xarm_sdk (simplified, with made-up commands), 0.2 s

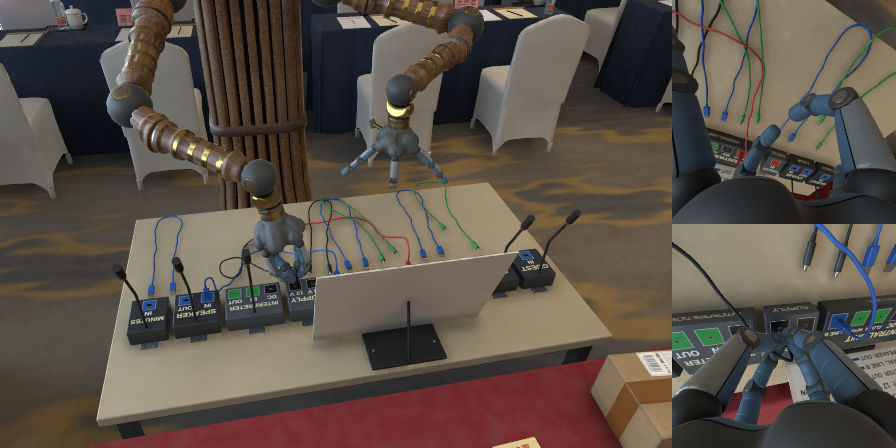R 800 29 83, 12 21 -97, 69 68 24, 0, tips 0 -6 175, 11 -2 181, 10 10 175, -11 1 177. L 533 363 160, 0 0 -100, -94 33 0, 25, tips 0 22 163, 146 0 158, 0 -22 163, -145 0 157. Base. Camera 1773 -47 965, -79 15 -60, 19 98 0
right.set_servo_cartesian([800.0, 29.5, 83.3, 166.2, -3.7, 135.3])
right.set_gripper_position(0)
right.move_thumb(0.0, -5.8, 174.9)
right.move_index(10.5, -2.0, 181.3)
right.move_middle(9.5, 10.3, 174.5)
right.move_ring(-11.4, 0.9, 177.1)
left.set_servo_cartesian([532.8, 363.5, 160.0, -180.0, -0.1, -109.6])
left.set_gripper_position(108)
left.move_thumb(0.0, 22.2, 162.9)
left.move_index(146.0, 0.0, 157.6)
left.move_middle(-0.2, -22.2, 163.1)
left.move_ring(-145.5, 0.0, 157.4)
base.move(0.0, 0.0, 0.0)

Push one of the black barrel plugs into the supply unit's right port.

right.set_servo_cartesian([798.7, 30.2, 77.5, 166.5, -3.8, 135.3])
right.move_thumb(0.0, 15.1, 159.0)
right.move_index(-35.5, 0.0, 142.3)
right.move_middle(-0.5, -21.6, 148.6)
right.move_ring(25.7, -0.4, 147.1)
left.set_servo_cartesian([533.1, 363.5, 159.9, -180.0, -0.1, -109.6])
left.move_thumb(0.0, 22.4, 163.0)
left.move_index(145.5, 0.0, 157.4)
left.move_middle(-0.1, -22.3, 163.2)
left.move_ring(-145.3, 0.0, 157.7)
